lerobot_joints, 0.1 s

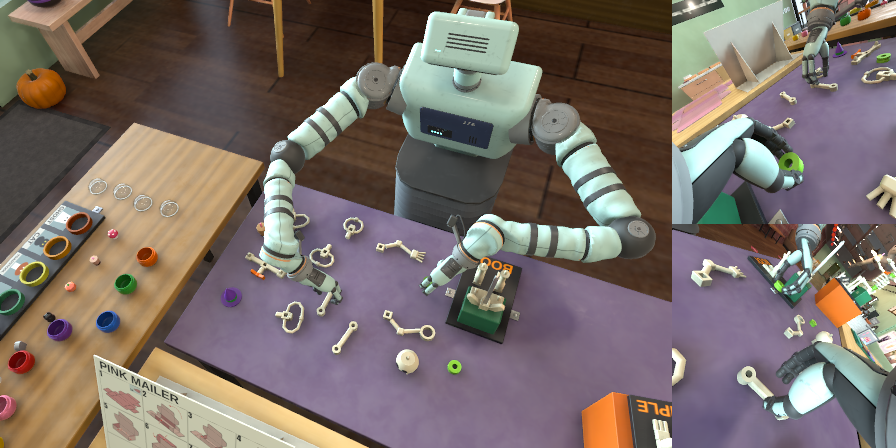R joints 79 48 -49 65 131 -89 -36, 635 -161 37, 0 1 -100, 3 100 1, 29, tips 13 18 105, 17 60 106, 4 60 105. L joints 79 63 -65 124 69 -65 95, 511 64 54, -9 -33 -94, -96 29 0, 24, tips 12 -21 105, 18 -58 105, 3 -58 106. Torso joints 127. Base. Camera 1064 135 1098, -49 -28 -82, -41 91 -7
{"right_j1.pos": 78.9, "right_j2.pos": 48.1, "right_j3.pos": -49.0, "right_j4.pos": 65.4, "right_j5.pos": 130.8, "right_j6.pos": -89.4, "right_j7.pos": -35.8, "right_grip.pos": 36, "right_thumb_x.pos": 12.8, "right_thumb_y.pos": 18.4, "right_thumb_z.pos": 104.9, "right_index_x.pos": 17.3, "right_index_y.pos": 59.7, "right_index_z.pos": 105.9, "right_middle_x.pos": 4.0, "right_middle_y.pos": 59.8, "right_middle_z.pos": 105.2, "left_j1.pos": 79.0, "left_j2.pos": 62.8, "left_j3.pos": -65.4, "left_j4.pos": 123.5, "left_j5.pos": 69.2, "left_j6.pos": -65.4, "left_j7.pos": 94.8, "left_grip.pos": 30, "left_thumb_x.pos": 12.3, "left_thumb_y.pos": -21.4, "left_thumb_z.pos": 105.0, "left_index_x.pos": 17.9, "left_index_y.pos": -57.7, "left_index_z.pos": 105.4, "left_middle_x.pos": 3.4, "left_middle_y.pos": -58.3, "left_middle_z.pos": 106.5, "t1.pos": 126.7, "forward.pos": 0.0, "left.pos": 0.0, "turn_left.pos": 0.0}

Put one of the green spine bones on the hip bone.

{"right_j1.pos": 78.9, "right_j2.pos": 48.1, "right_j3.pos": -49.0, "right_j4.pos": 65.4, "right_j5.pos": 130.8, "right_j6.pos": -89.3, "right_j7.pos": -35.8, "right_grip.pos": 36, "right_thumb_x.pos": 12.7, "right_thumb_y.pos": 18.0, "right_thumb_z.pos": 104.9, "right_index_x.pos": 17.2, "right_index_y.pos": 60.3, "right_index_z.pos": 105.9, "right_middle_x.pos": 4.1, "right_middle_y.pos": 59.9, "right_middle_z.pos": 105.2, "left_j1.pos": 84.0, "left_j2.pos": 67.1, "left_j3.pos": -63.3, "left_j4.pos": 124.5, "left_j5.pos": 78.9, "left_j6.pos": -66.3, "left_j7.pos": 91.7, "left_grip.pos": 10, "left_thumb_x.pos": 12.3, "left_thumb_y.pos": -28.4, "left_thumb_z.pos": 102.0, "left_index_x.pos": 16.9, "left_index_y.pos": -54.7, "left_index_z.pos": 105.4, "left_middle_x.pos": 3.5, "left_middle_y.pos": -55.4, "left_middle_z.pos": 105.8, "t1.pos": 126.8, "forward.pos": 0.0, "left.pos": 0.0, "turn_left.pos": 0.0}
